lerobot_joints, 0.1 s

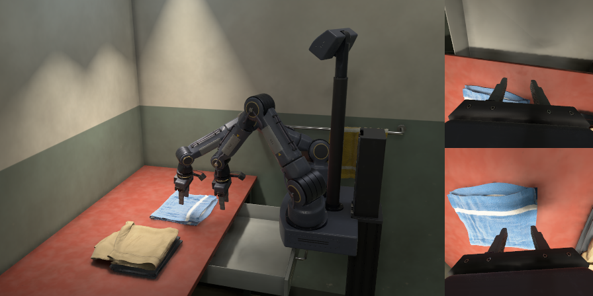R joints -25 72 -2 52 -32 65 39, 627 2 932, 14 -18 -97, 2 98 -17, 50. L joints -41 49 -25 104 17 35 9, 434 8 932, 0 -18 -98, 0 98 -18, 50. Torso joints 583. Base. Camera -65 1673 1768, 27 -91 -32, -96 -28 -2
{"right_j1.pos": -24.5, "right_j2.pos": 71.6, "right_j3.pos": -1.9, "right_j4.pos": 52.1, "right_j5.pos": -32.5, "right_j6.pos": 64.9, "right_j7.pos": 39.4, "right_grip.pos": 46, "left_j1.pos": -41.4, "left_j2.pos": 49.2, "left_j3.pos": -25.5, "left_j4.pos": 103.9, "left_j5.pos": 17.4, "left_j6.pos": 35.0, "left_j7.pos": 8.5, "left_grip.pos": 45, "t1.pos": 583.2, "forward.pos": 0.0, "left.pos": 0.0, "turn_left.pos": 0.0}

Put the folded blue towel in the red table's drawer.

{"right_j1.pos": -24.5, "right_j2.pos": 71.4, "right_j3.pos": -1.9, "right_j4.pos": 52.4, "right_j5.pos": -32.5, "right_j6.pos": 64.8, "right_j7.pos": 39.5, "right_grip.pos": 46, "left_j1.pos": -41.5, "left_j2.pos": 49.1, "left_j3.pos": -25.5, "left_j4.pos": 104.0, "left_j5.pos": 17.4, "left_j6.pos": 34.9, "left_j7.pos": 8.6, "left_grip.pos": 45, "t1.pos": 583.2, "forward.pos": 48.6, "left.pos": 13.1, "turn_left.pos": -0.1}
